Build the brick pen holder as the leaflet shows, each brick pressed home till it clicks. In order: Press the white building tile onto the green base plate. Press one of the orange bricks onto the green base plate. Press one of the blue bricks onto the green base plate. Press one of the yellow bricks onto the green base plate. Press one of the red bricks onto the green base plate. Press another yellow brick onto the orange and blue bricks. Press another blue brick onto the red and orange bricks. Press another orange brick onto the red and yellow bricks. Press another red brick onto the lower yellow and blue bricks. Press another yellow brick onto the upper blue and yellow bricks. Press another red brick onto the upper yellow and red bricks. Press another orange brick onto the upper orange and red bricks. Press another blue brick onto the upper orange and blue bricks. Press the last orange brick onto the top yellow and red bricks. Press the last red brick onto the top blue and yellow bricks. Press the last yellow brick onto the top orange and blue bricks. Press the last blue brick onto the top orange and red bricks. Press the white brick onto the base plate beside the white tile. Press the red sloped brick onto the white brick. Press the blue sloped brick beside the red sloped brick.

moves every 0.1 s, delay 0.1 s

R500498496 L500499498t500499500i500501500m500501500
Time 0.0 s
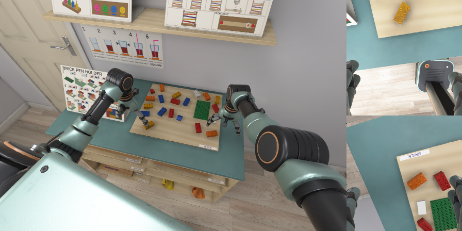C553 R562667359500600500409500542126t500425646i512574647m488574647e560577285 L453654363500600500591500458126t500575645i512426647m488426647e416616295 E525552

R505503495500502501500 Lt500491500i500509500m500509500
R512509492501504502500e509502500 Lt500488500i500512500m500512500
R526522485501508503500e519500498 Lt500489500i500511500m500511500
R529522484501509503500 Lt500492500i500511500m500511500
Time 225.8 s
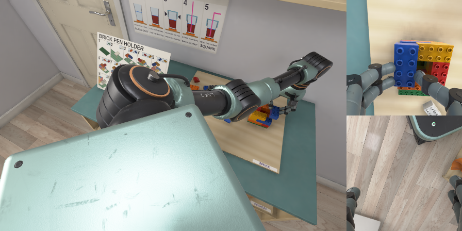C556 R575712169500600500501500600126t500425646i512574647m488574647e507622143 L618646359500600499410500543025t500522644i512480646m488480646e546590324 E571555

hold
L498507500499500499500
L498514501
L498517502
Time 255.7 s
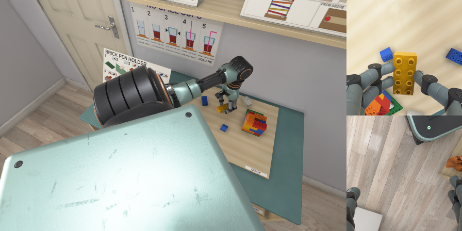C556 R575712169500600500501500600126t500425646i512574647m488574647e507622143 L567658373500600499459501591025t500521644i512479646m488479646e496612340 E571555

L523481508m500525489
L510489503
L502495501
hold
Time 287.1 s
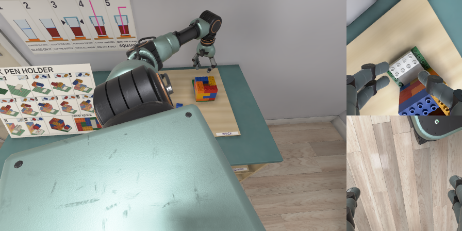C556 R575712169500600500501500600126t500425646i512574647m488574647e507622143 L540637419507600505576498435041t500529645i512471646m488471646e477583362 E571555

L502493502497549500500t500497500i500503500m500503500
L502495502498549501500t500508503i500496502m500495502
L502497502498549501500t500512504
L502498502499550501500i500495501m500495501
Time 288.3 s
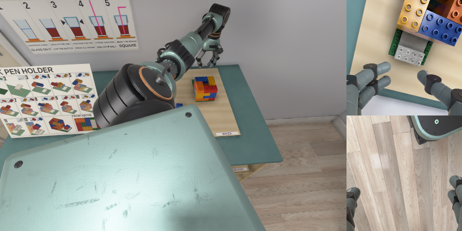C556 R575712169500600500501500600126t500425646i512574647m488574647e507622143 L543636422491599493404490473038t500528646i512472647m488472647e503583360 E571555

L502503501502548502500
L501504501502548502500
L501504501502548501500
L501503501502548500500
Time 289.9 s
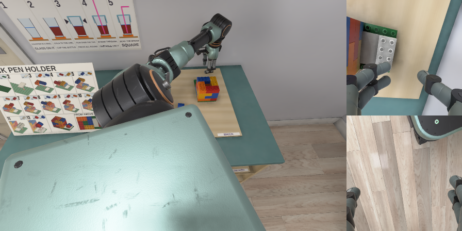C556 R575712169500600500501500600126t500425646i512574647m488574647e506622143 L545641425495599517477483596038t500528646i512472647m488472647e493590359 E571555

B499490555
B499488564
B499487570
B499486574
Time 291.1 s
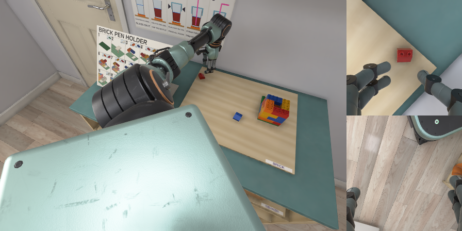C556 R575712169500600500501500600126t500425646i512574647m488574647e507622143 L545641425496599517477483596038t500528646i512472647m488472647e492590359 E571555

hold
hold
hold
hold
E493498
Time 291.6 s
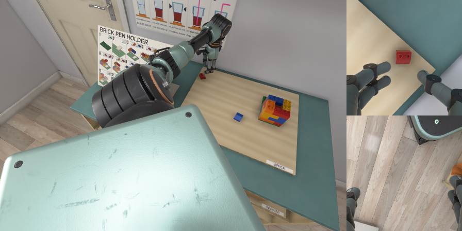C556 R575712169500600500501500600126t500425646i512574647m488574647e507622143 L545641425496599517477483596038t500528646i512472647m488472647e492590359 E571555

E470492
E438485
E409478
E396475
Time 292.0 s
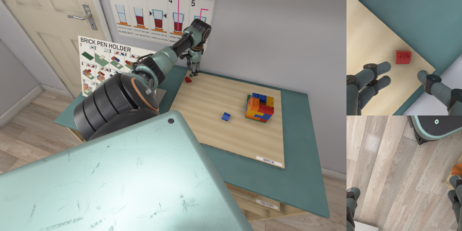C554 R584712180500600500486500599126t500425646i512574647m488574647e520623144 L515642429493599516463483591038t500528646i512472647m488472647e473591355 E562553

E403476
E432483
hold
hold
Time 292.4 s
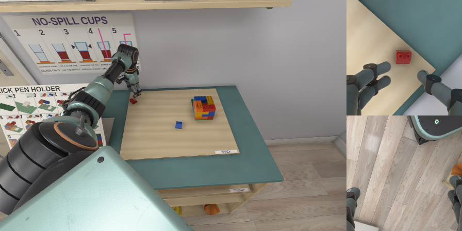C548 R596714213500600500451500587126t500425646i512574647m488574647e551624156 L441643419488599512432483571038t500528646i512472647m488472647e429593335 E540548

hold
hold
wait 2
L498505497
L495510495500499499500
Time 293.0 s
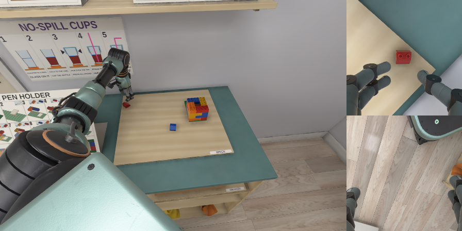C548 R597714216500600500448500585126t500425646i512574647m488574647e553624158 L436644417487599512430483569038t500528646i512472647m488472647e426593332 E539548

L496508496
hold
hold
hold
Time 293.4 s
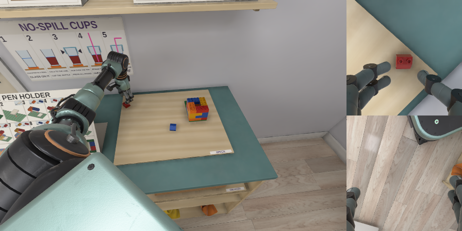C548 R597714216500600500448500585126t500425646i512574647m488574647e553624158 L434647416488599511429484569038t500528646i512472647m488472647e424594331 E539548

L497503501
L495509503
L497520502
L499529500
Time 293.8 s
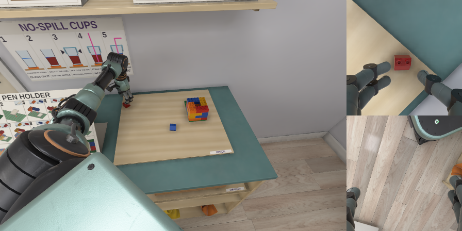C548 R597714216500600500448500585126t500425646i512574647m488574647e553624158 L433649417488599511429484569038t500528646i512472647m488472647e425594332 E539548

L500525499
L500513499
L500504499
hold
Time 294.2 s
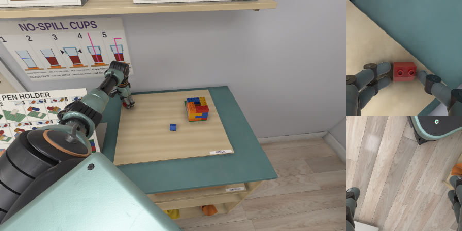C548 R597714216500600500448500585126t500425646i512574647m488574647e553624158 L433659417488599511429484569038t500528646i512472647m488472647e429597331 E539548

L500499499t500495500i500504500m500504500
Lt500494500i500505500m500505500
Lt500494500
Lt500494500i500505500m500505500
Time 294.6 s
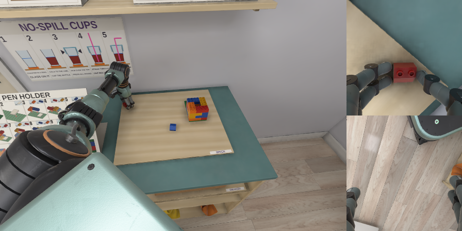C548 R597714216500600500448500585126t500425646i512574647m488574647e553624158 L433659417488599511429484569032t500524646i512475647m488475647e429597332 E539548

Lt500497499i500502500m500502500
Lt500491497i500506498m500506498
Lt500486494i500510496m500510496
Lt500484494i500512496m500512496
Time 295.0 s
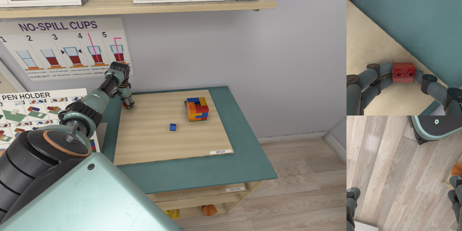C548 R597714216500600500448500585126t500425646i512574647m488574647e553624158 L433659417488599512429484569028t500522646i512477647m488477647e429597332 E539548

Li500512496m500512496
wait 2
L500496499
L500493499501499500500
L502491498501492500500
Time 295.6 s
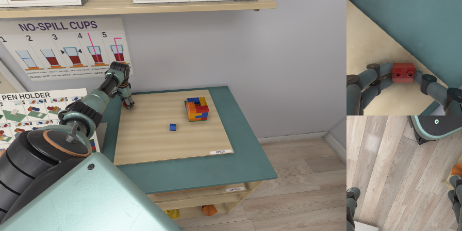C548 R597714216500600500448500585126t500425646i512574647m488574647e553624158 L433659417488599511429484569027t500521645i512477646m488477646e429597332 E539548

L504490496500483500500
L507488495500468500500
L509487493500455500500
L511487492500449500500
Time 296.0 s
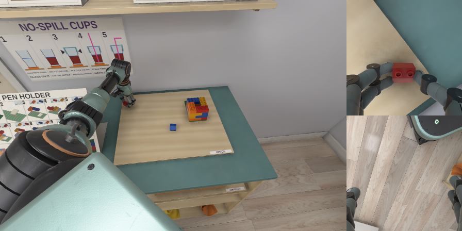C548 R597714216500600500448500585126t500425646i512574647m488574647e553624158 L435655416486599509414483548027t500521645i512477646m488477646e430596332 E539548

L511488492500448500500
L510488493500449500500
L509489493500452500500
L507490494500464500500
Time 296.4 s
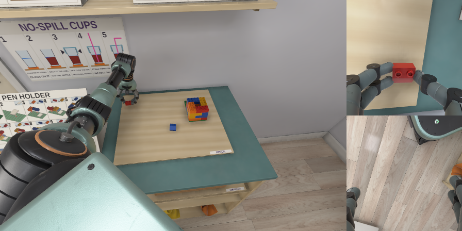C548 R597714216500600500448500585126t500425646i512574647m488574647e553624158 L439651413484599497404483477027t500521645i512477646m488477646e437594336 E539548

L504492496500478500500
L502495497500489500500
hold
hold
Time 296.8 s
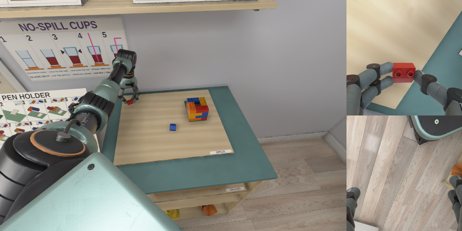C548 R597714216500600500448500585126t500425646i512574647m488574647e553624158 L441648411486599491420483443027t500521645i512477646m488477646e439592338 E539548

hold
B500500496
B499502482
L500498499 B499503464
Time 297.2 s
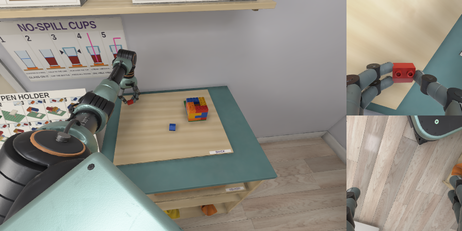C548 R597714216500600500448500585126t500425646i512574647m488574647e553624158 L441648411486599491420483443027t500521645i512477646m488477646e438592338 E539548

B499504449
B499505442
B498505441
B498504448
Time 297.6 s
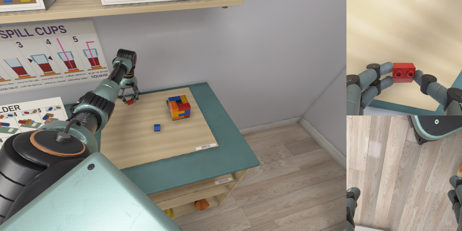C548 R597714216500600500448500585126t500425646i512574647m488574647e554624159 L441648411486599491420483443027t500521645i512477646m488477646e436592337 E539548

B499503464
B500502482
B501503487
B501506476
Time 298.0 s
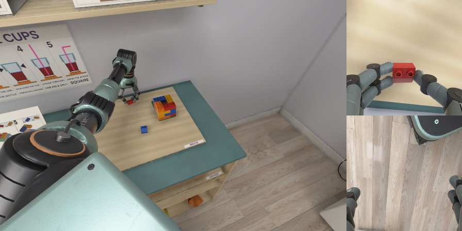C548 R597714216500600500448500585126t500425646i512574647m488574647e553624158 L441648411486599491420483443027t500521645i512477646m488477646e439592338 E539548

B502511457
B502514445
B503515440
B503514443
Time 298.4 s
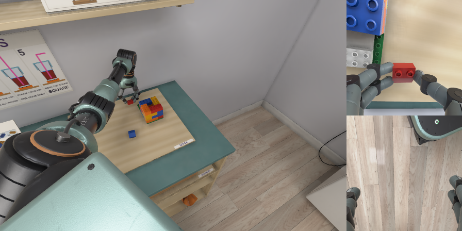C548 R597714216500600500448500585126t500425646i512574647m488574647e555624159 L441648411486599491420483443027t500521645i512477646m488477646e437592336 E539548

B502512453
B501508468
hold
hold
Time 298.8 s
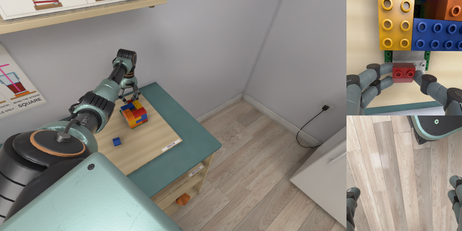C548 R597714216500600500448500585126t500425646i512574647m488574647e553624157 L441648411486599490420483443027t500521645i512477646m488477646e439592337 E539548

hold
hold
hold
L500492499
